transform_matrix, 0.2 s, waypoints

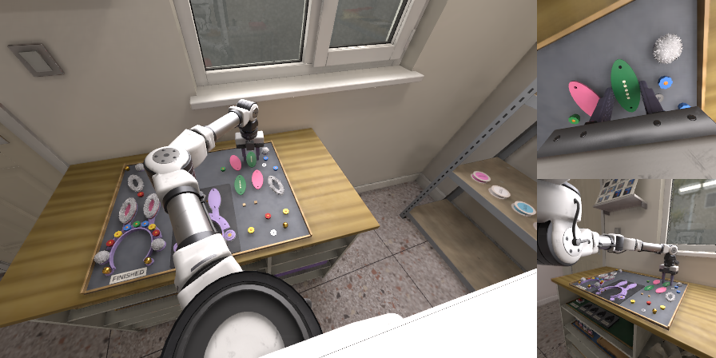R 867 -112 25, 0 0 -100, -15 -99 0, 44. Base. Camera 245 -21 598, 63 -17 -75, -26 -96 0
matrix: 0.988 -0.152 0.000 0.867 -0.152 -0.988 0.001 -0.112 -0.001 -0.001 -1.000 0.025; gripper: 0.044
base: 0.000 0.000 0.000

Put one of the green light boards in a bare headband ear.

matrix: 0.988 -0.153 0.000 0.867 -0.153 -0.988 0.001 -0.111 0.000 -0.001 -1.000 0.037; gripper: 0.035
